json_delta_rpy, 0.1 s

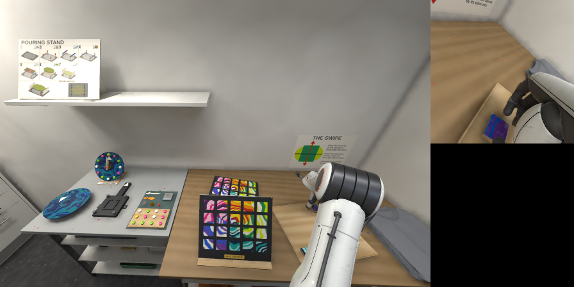R 604 -433 29, 0 0 -100, 23 -97 0, 27, tips 23 33 154, 23 101 157, 9 62 105, -14 57 94, -30 56 84. Base. Camera 32 157 792, 87 2 -50, 3 -100 0

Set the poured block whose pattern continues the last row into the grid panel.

{"arm": {"position": {"x": -0.1, "y": -0.4, "z": -5.1}, "grip": 0.19}}
